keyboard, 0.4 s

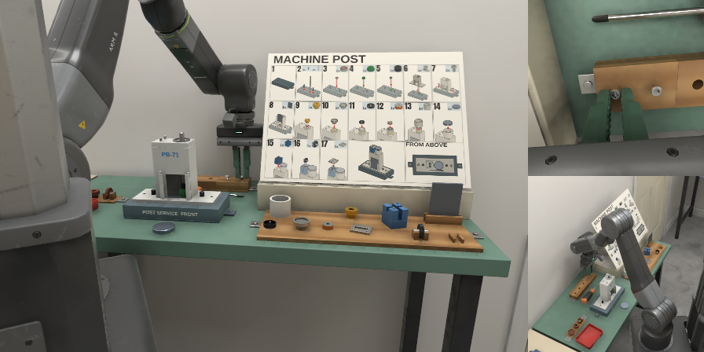R -56 261 910, 1 100 0, -99 1 13, 10. Camera 303, 0 28 96, 100 1 0

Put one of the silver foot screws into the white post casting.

> r16 x10
